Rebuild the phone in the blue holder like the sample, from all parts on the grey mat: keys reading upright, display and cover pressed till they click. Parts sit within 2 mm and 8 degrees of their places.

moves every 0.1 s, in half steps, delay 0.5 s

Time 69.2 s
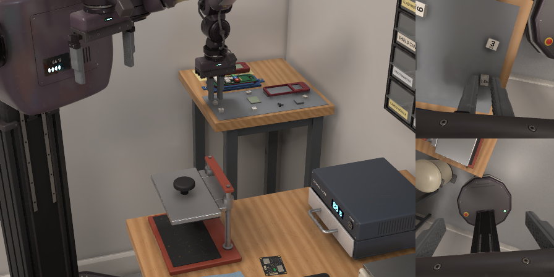C529 R447636564500600500430500429110e371557537 L502719710500600500409500459017e523608652

L497498501500500500491
hold
hold
hold
hold
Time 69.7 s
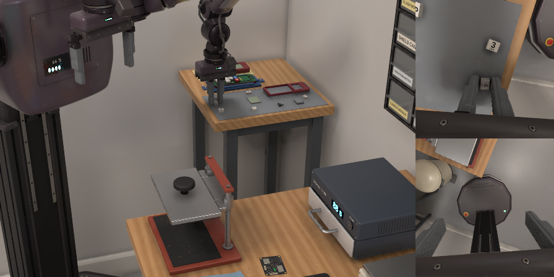C529 R447636564500600500430500429110e371557537 L502721710500600500409500460017e523609654

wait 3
L498486499
L497474501501496498500
L499478513501470498500
L503486527500442500500
L505488538500420500500
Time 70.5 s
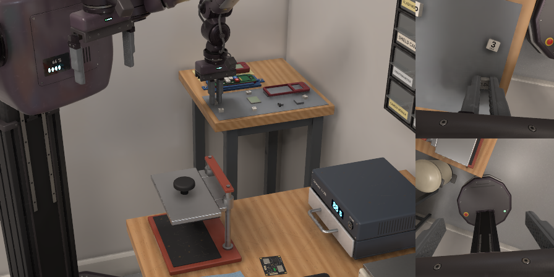C529 R447636564500600500430500429110e371557537 L502721710500600500409500460011e523609654

L506488545500406500500
L506488545500402500500
L504486544500400500500
L504486544500400500500e484476543
L506490545503400499500e485482539
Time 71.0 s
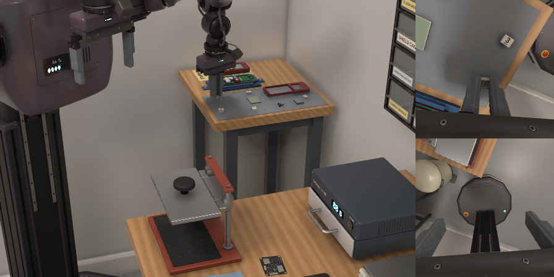C529 R447636564500600500430500429110e371557537 L503717714500600500425500434011e523606655

L506494545503400499500e485488539
L506496545500400500500
L505500543500400500500
L504500544500400500500
L506500545501400498500
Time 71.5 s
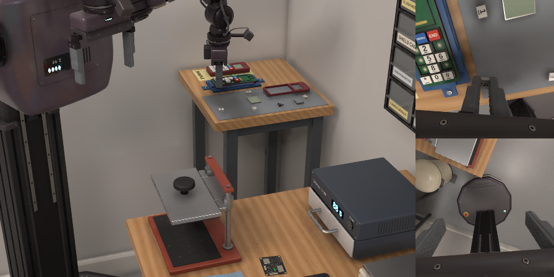C529 R447636564500600500430500429110e371557537 L505714726500600500509500400011e519601667

L507500543501402498500
L504500540500406500500
L503500537500414500500
L504500529500432500500
L501500520500454500500
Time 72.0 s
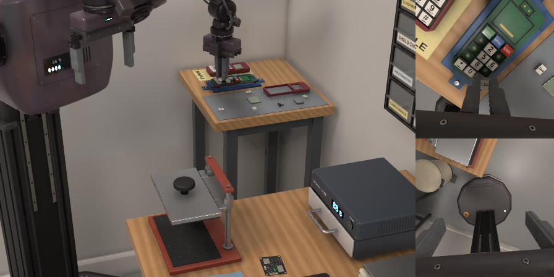C529 R447636564500600500430500429110e371557537 L508714739500600500586500449011e515599678

L498500510502476501500
hold
hold
L498498499
L498500499498500499500
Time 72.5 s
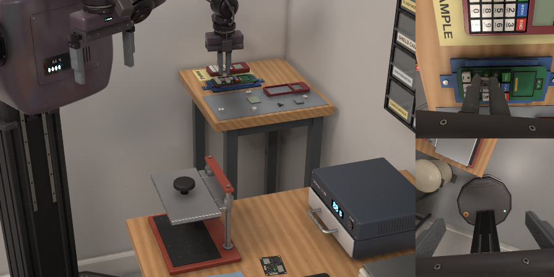C529 R447636564500600500430500429110e371557537 L510714748500600500597500523011e510599687

L498508499
L498514499
L498512499
L498508499501500498510
L498502499501500498506
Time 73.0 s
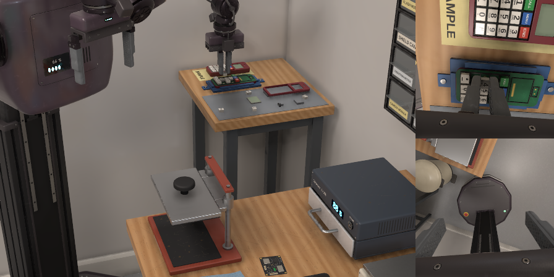C529 R447636564500600500430500429110e371557537 L510714749500600500596500529011e510599688

hold
L497498501
hold
hold
hold
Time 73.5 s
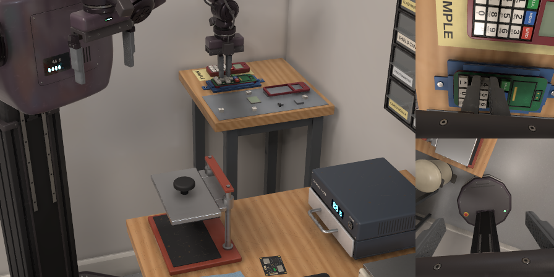C529 R447636564500600500430500429110e371557537 L510717749500600500596500529011e510601689

hold
L498490499
L498484495500504500500
L495486473500526500500
L494492444500552500500
L493494422500574500500
L492496409500586500500
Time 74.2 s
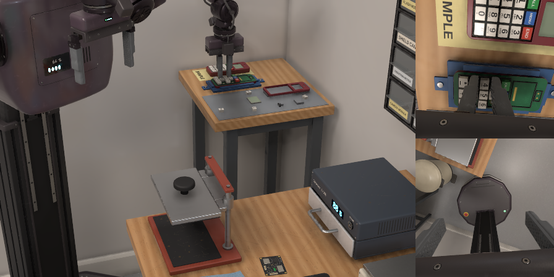C529 R447636564500600500430500429110e371557537 L510717749500600500596500529017e510601689

L491500405500590500500
L493504407500590500500
L493506407500590500500
L493508407500590500500
L491508411500586500500
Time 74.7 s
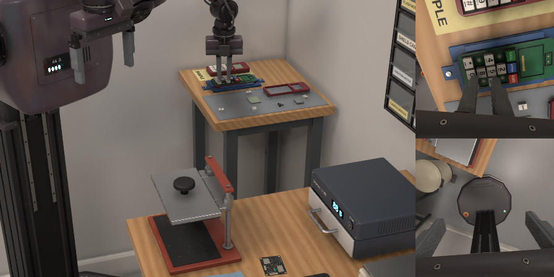C529 R447636564500600500430500429110e371557537 L509715738500600500600500494017e513597681

L492508420500576500500e504498439
L493506440497560501500e500496455
L495504457497542501500
L495502479500522500500
L498500495
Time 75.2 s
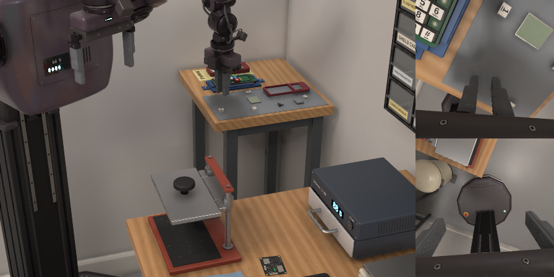C529 R447636564500600500430500429110e371557537 L507717710500600501554500416017e519594656

hold
hold
L498504499
L498510499498498499500
L498512499
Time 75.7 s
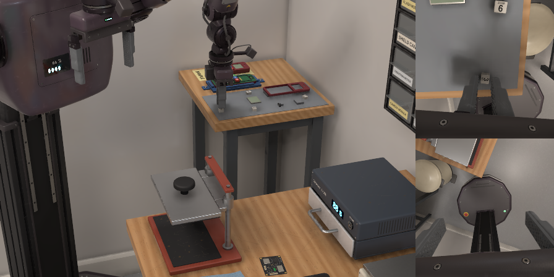C529 R447636564500600500430500429110e371557537 L506718697500600500516500401017e518594648

L498508499
L499504502
hold
hold
L496498499500500500491
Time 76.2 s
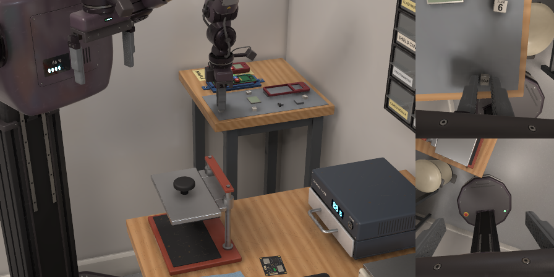C529 R447636564500600500430500429110e371557537 L506720697500600499517499401017e519595649

hold
hold
hold
hold
hold
hold
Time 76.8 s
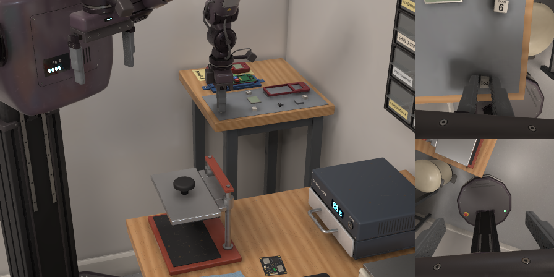C529 R447636564500600500430500429110e371557537 L506721697500600499517499401017e519596650

hold
L497486501
L499474504501496498500
L504476523501474498500
L507484548500448500500
L511488566500426500500
L513488578500414500500
L514488580500412500500
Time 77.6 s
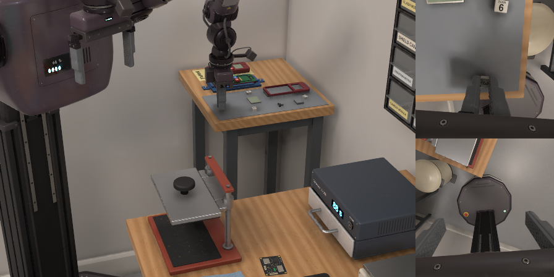C529 R447636564500600500430500429110e371557537 L506719698500600500517500401011e519595649

L514488580500410500500
L514490580500410500500
L515492578501410498500
L514496576503416499500
L510500568502424501500
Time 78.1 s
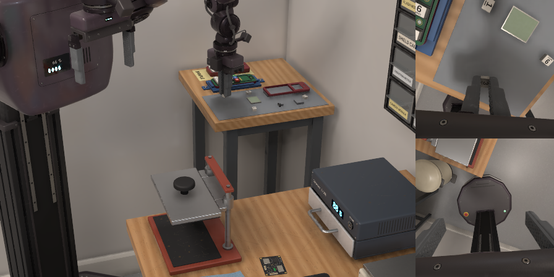C529 R447636564500600500430500429110e371557537 L510715713500600500570500429011e517593659

L508502552500440500500
L506500534500458500500
L502498518501478498500
hold
L498498499
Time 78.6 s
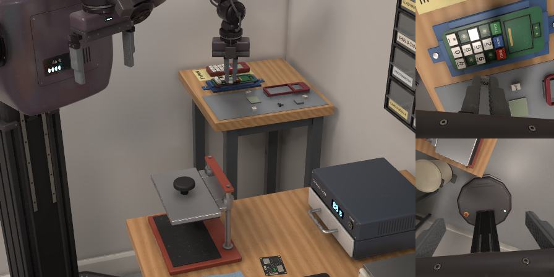C529 R447636564500600500430500429110e371557537 L515714737500600500600500510011e512594679

L498498499500500500500
hold
L498500499
L498506499
L497510501
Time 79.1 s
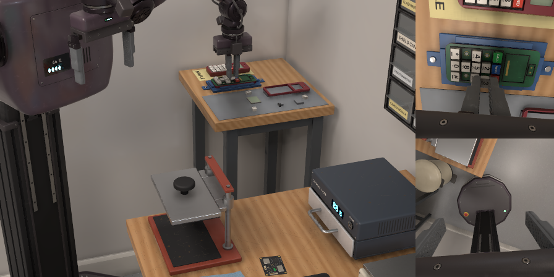C529 R447636564500600500430500429110e371557537 L516714741500600500596499530011e511595683

L497510501
L497506501500500500510
L498502499500500500506
hold
hold
L496498500
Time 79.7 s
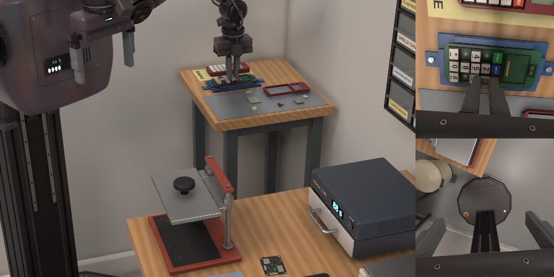C529 R447636564500600500430500429110e371557537 L516715741500600500596500530011e511596684

hold
hold
hold
L498498499
hold
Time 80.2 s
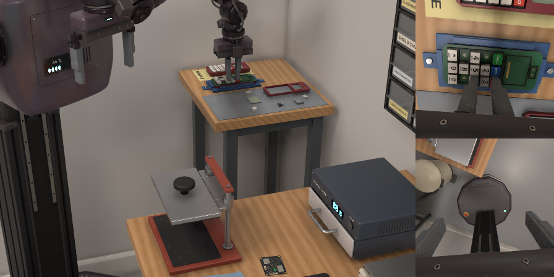C529 R447636564500600500430500429110e371557537 L516717741500600500596500530017e511597684

hold
L498490499
L500484496
L507488471500502500500
L518496443500506500500
L526500420500510500500e506470457
L529502408500510500500
L530504404500510500500
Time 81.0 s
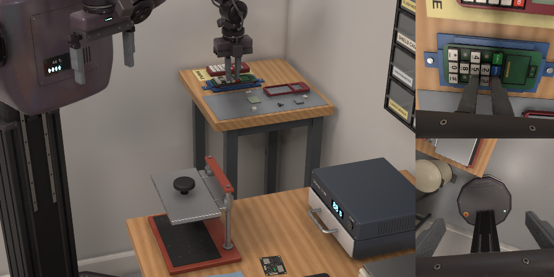C529 R447636564500600500430500429110e371557537 L516715741500600500596500530017e511596683

L530508404500510500500
L530508409500510500500
L525508418500508500500
L520508437498506499500
L513506456498504499500
